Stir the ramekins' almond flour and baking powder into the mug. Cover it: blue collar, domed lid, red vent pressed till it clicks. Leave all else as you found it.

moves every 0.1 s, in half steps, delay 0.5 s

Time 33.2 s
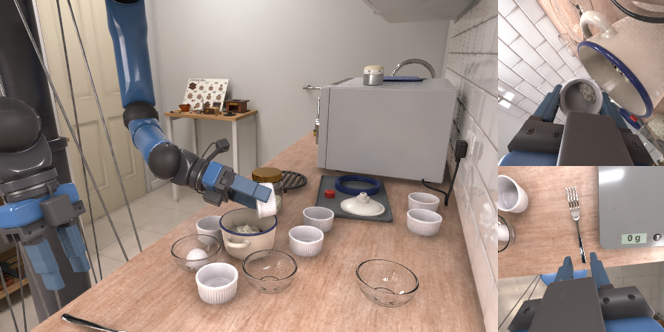C518 R431578356524597490461500408034e361543415 L507571408594524474505563577071e419542495

L488470499504500466500
L488472499503500468500
L492476500502500471500
L494482500502500480500
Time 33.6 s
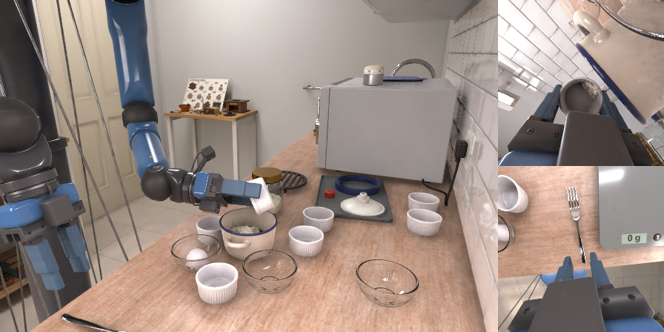C518 R431578356524597490461500408034e361543415 L504567408597497474523558578071e419542493

L496488501501500488500
L500494500500500494500
L500498500
hold
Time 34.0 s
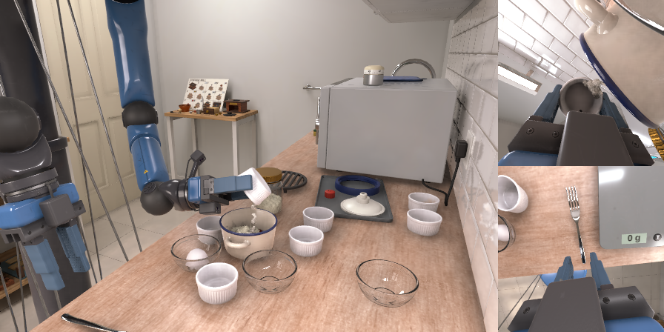C518 R431578356524597490461500408034e361543415 L502561407593473474537549579071e421542489

hold
L500498500
hold
hold
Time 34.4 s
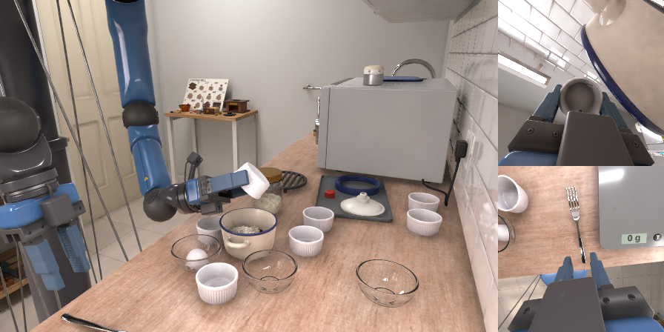C518 R431578356524597490461500408034e361543415 L501559407590466473541545580071e421541488

hold
hold
hold
hold
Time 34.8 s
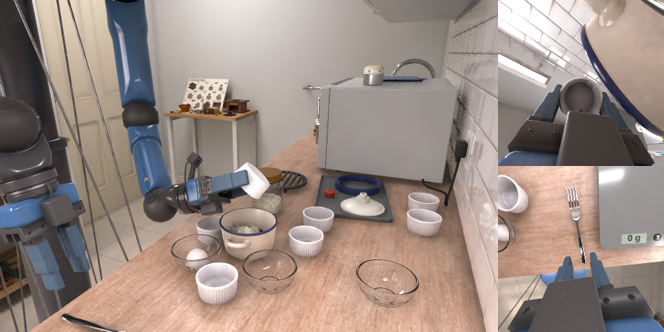C518 R431578356524597490461500408034e361543415 L501559407590466473541545580071e421541488

hold
hold
R502508499 L502504501499500510500
R505518497 L508510502498500520500
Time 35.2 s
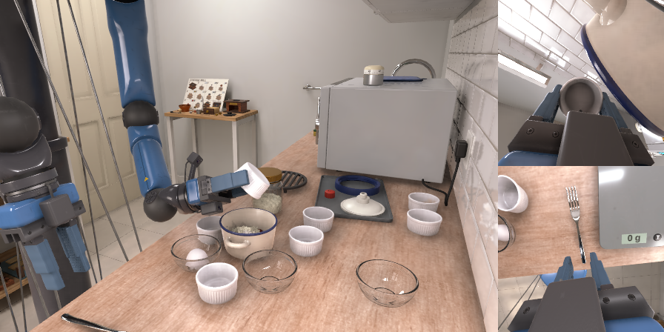C518 R431578356524597490461500408034e361543415 L501559407590466473540545580071e421541488

R505530497 L513518504496498536500
R507540496500502500500 L518522503495498551500
R510546495 L516520501496500557500
R510546495 L516518503495500559500
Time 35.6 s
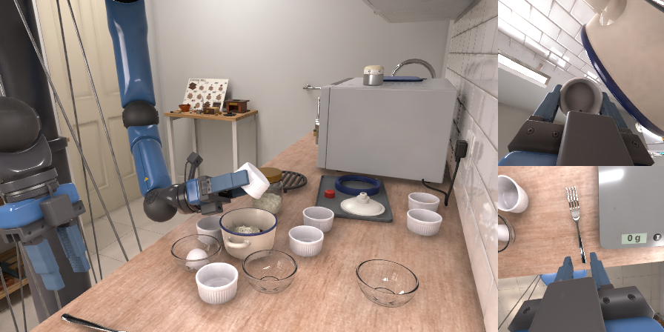C518 R431579356524597490461500408034e361543415 L501559407591469473539546580071e421541489

R507542496 L516514503494500561500
R507534498 L516508501494500561500
R507526498498500499466 L515504500494500561500
R505518497 L515500500495500567500
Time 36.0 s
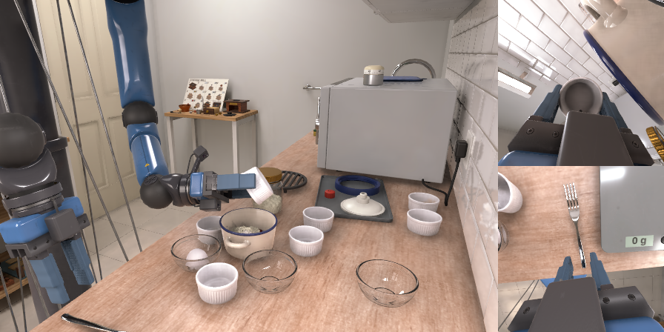C518 R433586355524597490460500408034e361543414 L504563408597496475523557579071e419542494

R502512499 L513496500494500571500
L509494498495502567500
L504494499495502559500
L502494499495502544500
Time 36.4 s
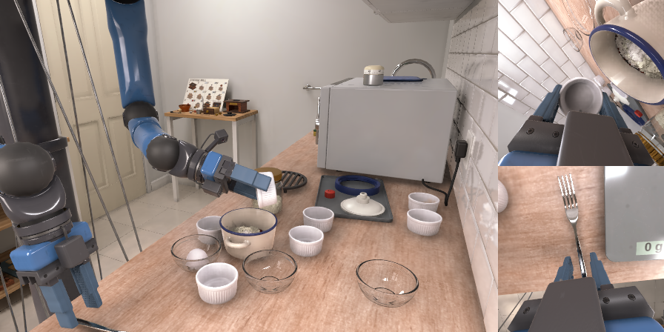C518 R435595355524597490460500408034e361543414 L508566408589538474494564576071e420542494

L502496501498500529500
L500498500500500515500
L498498499
hold
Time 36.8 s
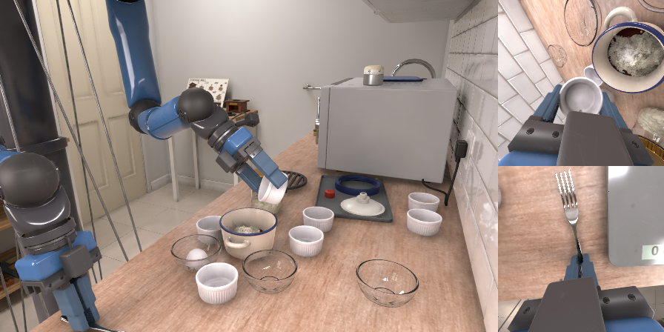C518 R435597354524597489460500408009e361543414 L511565408559576472464556574071e430539485

hold
R500492500 L497498512495490503500
R500482500 L493498525490480505500
R503466505504504499500 L488496542485468508500
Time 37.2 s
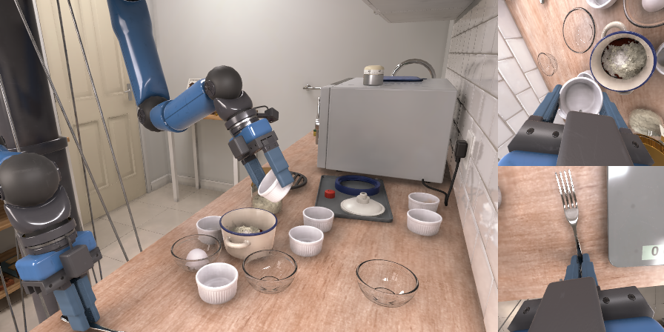C518 R435597354524597489460500408009e361543414 L511564408543585471454549574071e435538482

R509452511508508500500 L481494557478456512500
R520442523516516503500 L475494572473446515500
R535438535524526503500 L474494582470438518500
R552440549535538502500 L473494586469434520500
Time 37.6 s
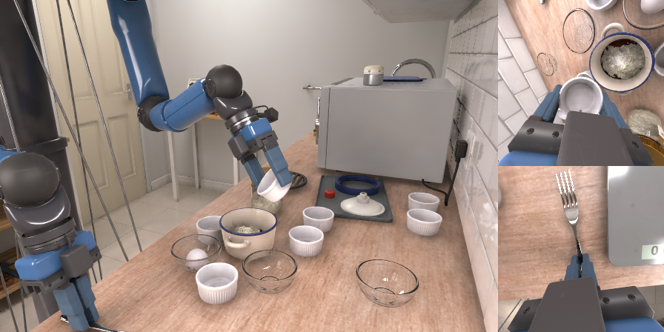C518 R435595354524597489460500408009e361543414 L511564411544585471447551568071e434539484

R562446560543546502500 L473494584469436520500
R568450566549550504500 L473494584468436518500
R572450567551552505500 L471494583468434518500
R574448568551552505500 L471494583469434520500
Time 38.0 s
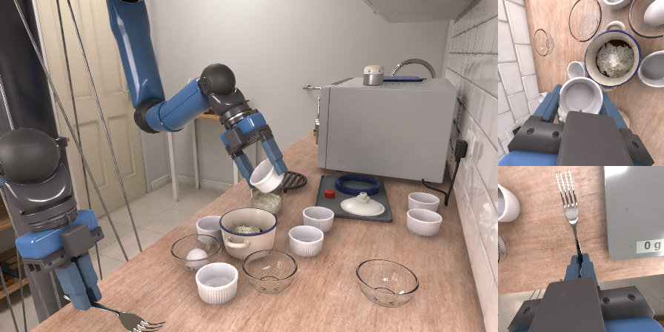C518 R439585358522597496451507413009e366543409 L506563424545584472424553538071e426542495

R574448568549552504500 L471496585469434520500
R574448568549554504500 L471498585468434518500
R574448568551554505500 L471500583470436518500
R574446566551554503500 L475502576472442517500
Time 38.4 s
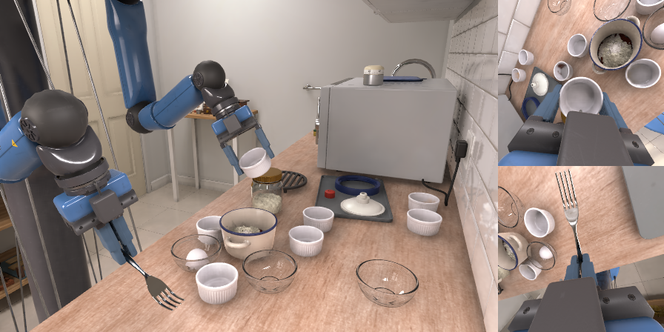C518 R453573371523595520425530441009e378542401 L501562442547584473412543483071e415543506

R577446563549554502500 L479502563475450514500
R577446563549554504500 L484502545482464511500
R578446561549554504500 L490502528489478507500
R579452559551554503500 L496500513495488503500
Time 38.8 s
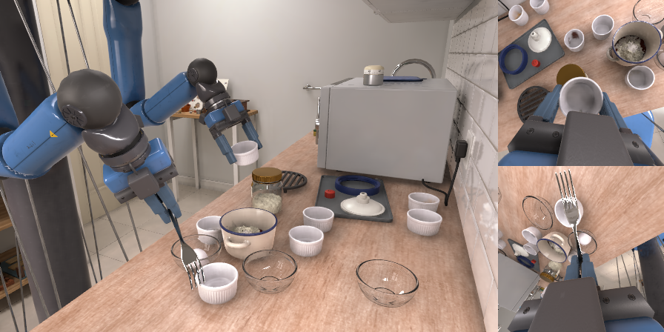C518 R469562385532585542409540489009e386540398 L494561461546585476428520433071e402542513

R577460558549552502500
R568470551543548502500
R556480542537540503500
R541490529527530502500
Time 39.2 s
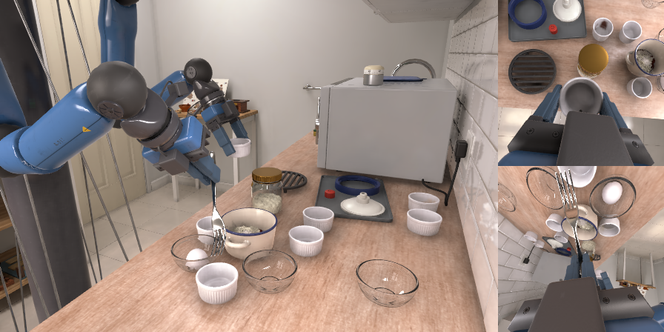C518 R486550399550568554414532539009e389540399 L490562474545586477453501412071e394541513

R526498518516520501500
R512500508509510498500
hold
hold
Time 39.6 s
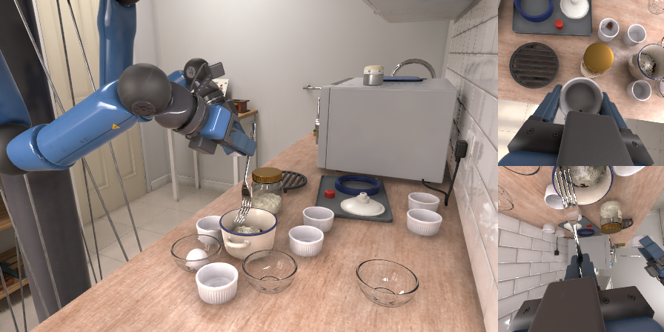C518 R502542411568551553435510575009e390540402 L490562475545586478457500410071e394541513

hold
hold
R492534498
R488566497499500502500
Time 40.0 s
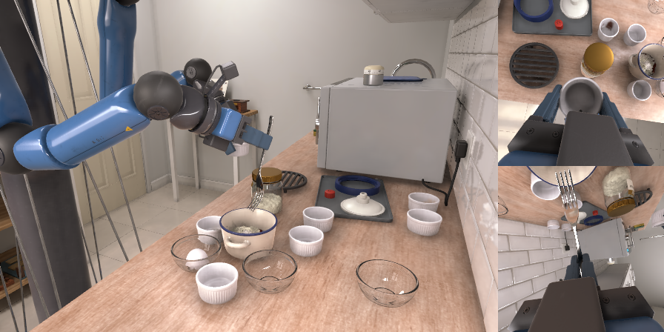C518 R507542414574545549444501583009e389540404 L490562475545586478456500410071e394541513

R502576501
R510570507
R484556520
R453538519
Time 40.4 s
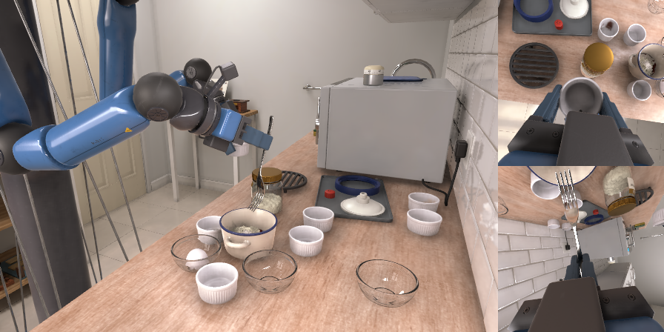C518 R507542414575545549444501583009e388541404 L490562475545586478456500410071e394541513

R467520465
R505504418
R559500470
R583502552
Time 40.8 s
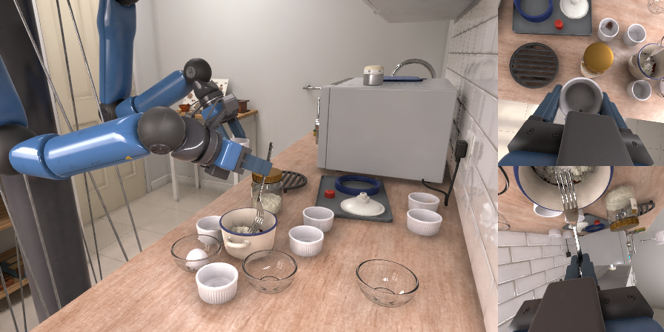C518 R506559415574545549444501583009e384542405 L490562475545586478456500410071e394541513

R506502579
R417498555500500500500 L501500504
R425494472
R488494407
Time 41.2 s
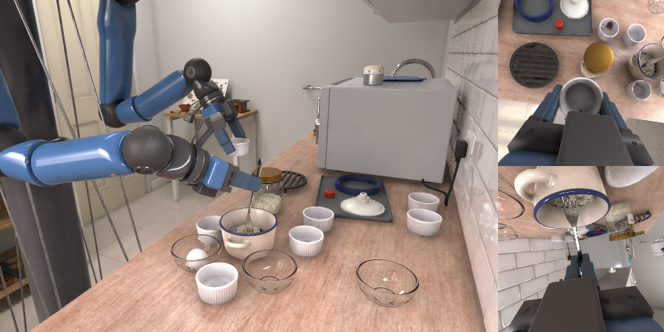C518 R503562407574545549444501583009e387541403 L490561475546586477456500410071e394541514

R560498453
R593504538
R519504577
R425500563
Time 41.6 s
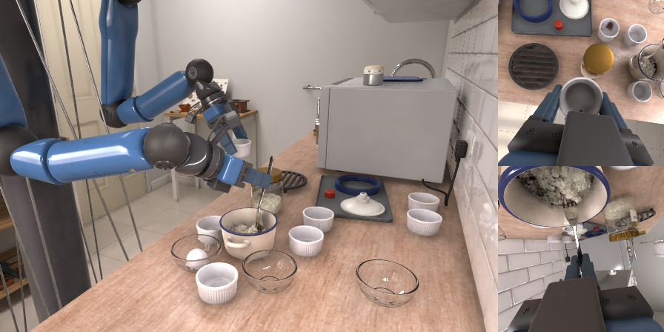C518 R501563418574546549444500583009e379542406 L491562475545586477456499410071e394541513

R422494481
R474494411
R551498446
R596504528
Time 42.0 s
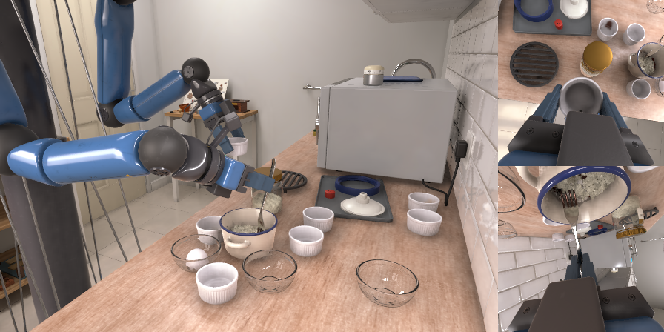C518 R511563414574545550444500583009e388541404 L490562474545586478456500410071e394541513

R530504576
R435502572
R419496491
R463492412
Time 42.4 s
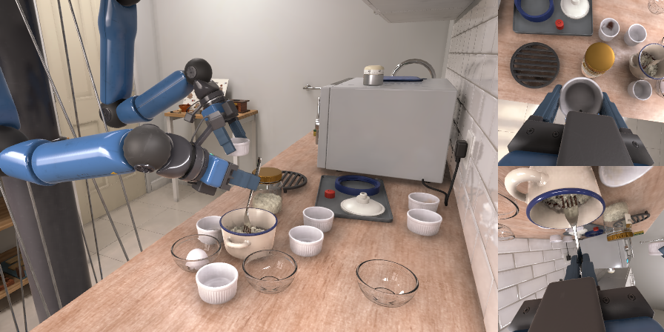C518 R501562408574545550444501583009e386541403 L489561476546586477456499410071e394541514

R544496442
R597504518
R535504571
R442502575
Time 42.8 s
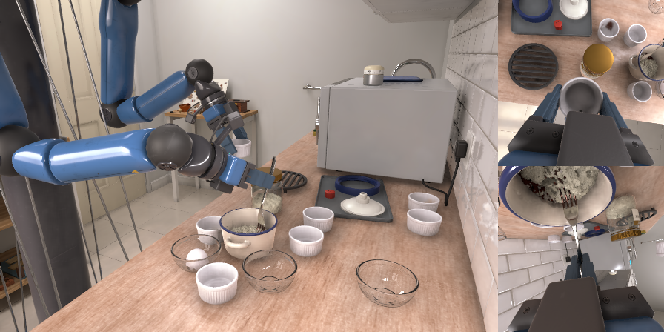C518 R503564419574546549444500583009e380542406 L492562474545587478456499410071e394541513

R420498497
R456492416
R537496438
R598502508
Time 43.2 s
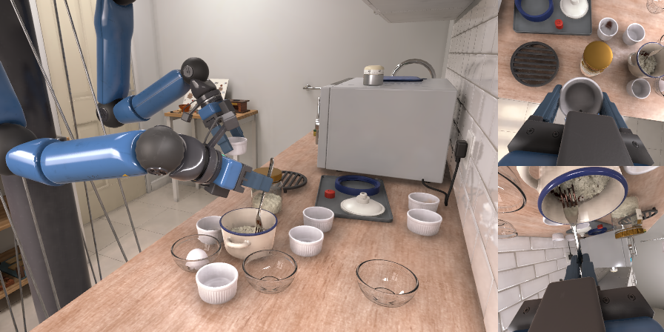C518 R510563415574546550444500583009e388540404 L490562474545586478456500410071e394541514

R545504566
R453504580
R422498504
R447492420
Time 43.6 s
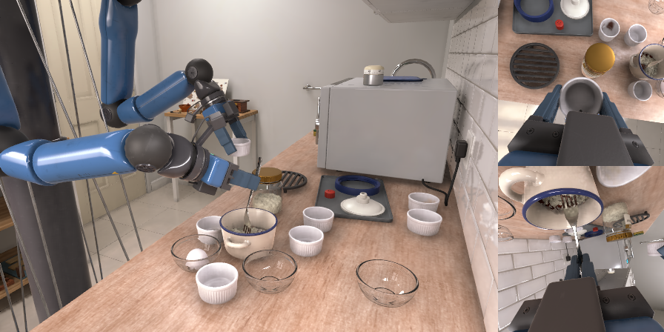C518 R500562409574545550444501583009e384541404 L489561476546586477456499410071e394541514

R530494434
R599502496
R551504561
R460504584
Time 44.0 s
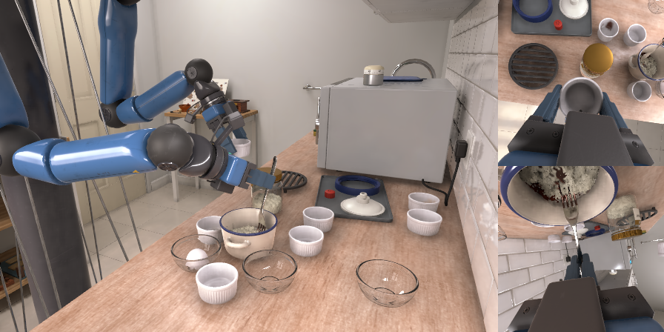C518 R504564419574546549444500583009e380542406 L492562474545587478456499410071e394541513

R422498510
R439492424
R523494430
R598500485
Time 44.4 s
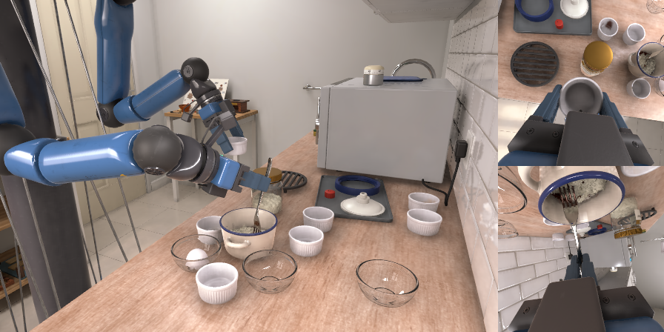C518 R510562412574545550444500583009e389540404 L489561474546586478456500410071e394541514

R559504555
R472504588
R425498515
R432492428
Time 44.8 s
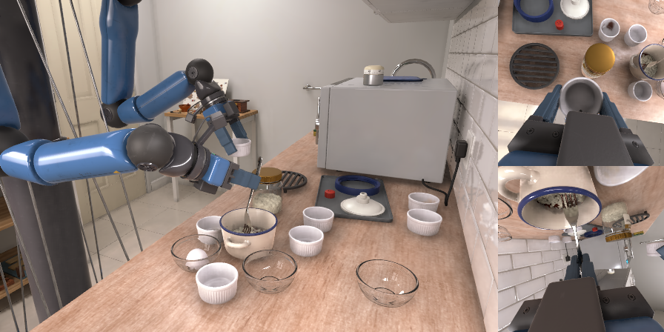C518 R499562410574545549444501583009e383542404 L490562476545586477456499410071e394541514

R515494427
R595500476
R563504548
R482506590
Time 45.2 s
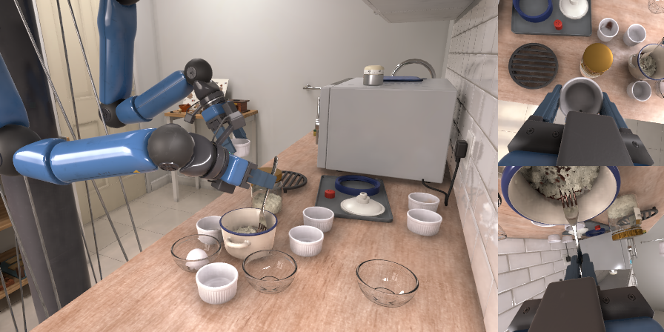C518 R505563420574546549444500583009e380542406 L492562474545587478456500410071e394541513

R429500523
R426492434
R508494425
R591498467
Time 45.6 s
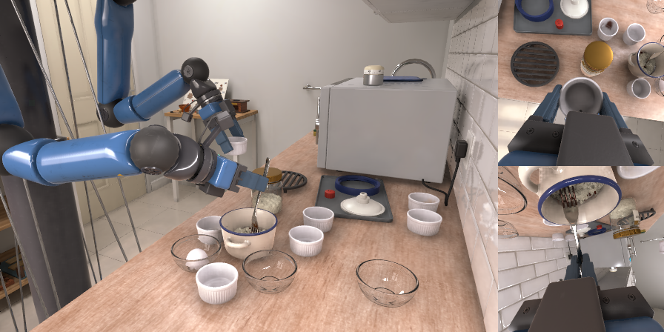C518 R510562411574545550444501583009e389540404 L489561474546586478456500410071e394541514

R567502543
R490506591
R431500530
R420492441
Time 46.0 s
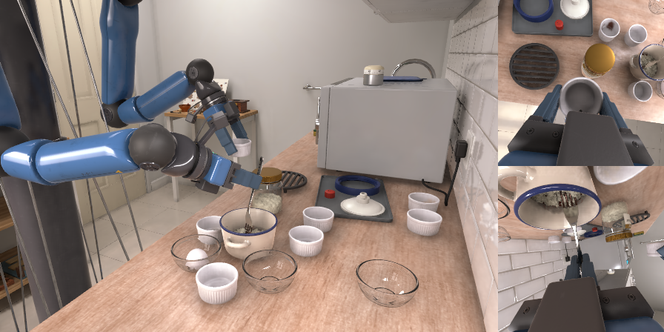C518 R499563411574545549444501583009e382542404 L490562475545586477456499410071e394541514

R500494423
R587498459
R571502536
R500506592
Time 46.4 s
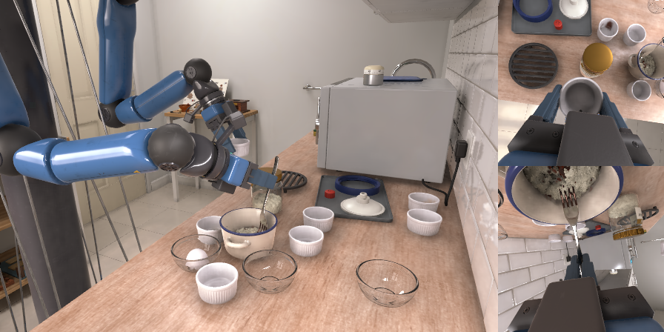C518 R506564420574546550444500583009e381542406 L492562474545587478456500410071e394541513

R435502537
R415494450
R491492424
R580498449
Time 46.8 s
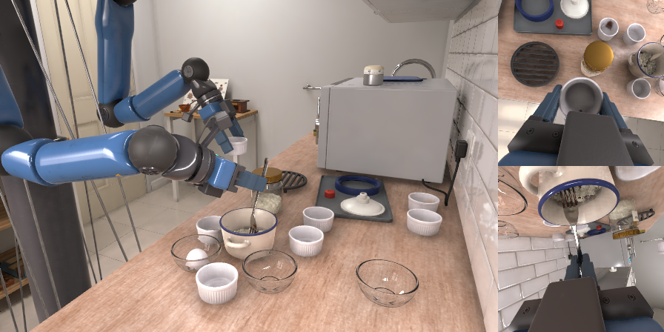C518 R509562410574545550444501583009e389540403 L489561475546586478456500410071e394541514

R573502528
R510506595
R441502545
R410494459
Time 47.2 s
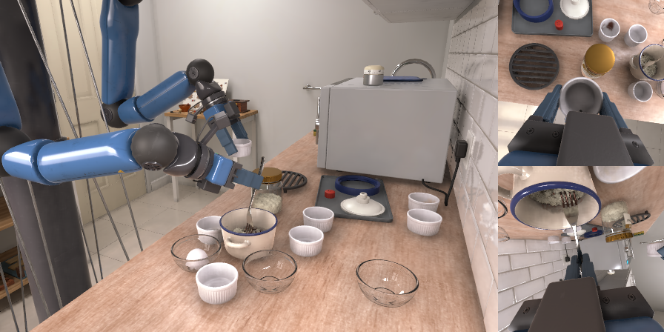C518 R499563412574546549444501583009e382542405 L490562475545586477456499410071e394541514

R483492424
R574498441
R575502520
R523506592
